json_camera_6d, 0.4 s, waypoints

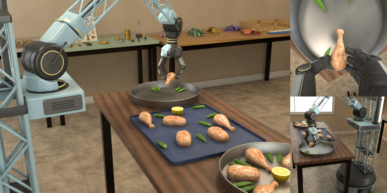R 145 -119 1949, 0 95 32, -95 -10 29, 45, tips 0 -34 176, 30 27 177, 0 34 178, -30 30 177. Base. Camera 604, -3 -95 -31
{"arm": {"position": [0.145, -0.119, 1.949], "rotation": [-0.310, 0.307, -0.900, -0.951, -0.100, 0.293], "gripper": 0.045, "thumb": [0.000, -0.034, 0.176], "index": [0.030, 0.027, 0.177], "middle": [0.000, 0.034, 0.178], "ring": [-0.030, 0.030, 0.177]}, "base": [0.000, 0.000, 0.000]}

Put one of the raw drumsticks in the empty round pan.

{"arm": {"position": [0.128, -0.116, 1.998], "rotation": [-0.122, 0.318, -0.940, -0.993, -0.042, 0.115], "gripper": 0.030, "thumb": [0.000, -0.023, 0.173], "index": [0.030, 0.026, 0.177], "middle": [0.000, 0.024, 0.176], "ring": [-0.030, 0.026, 0.176]}, "base": [0.000, 0.000, 0.000]}
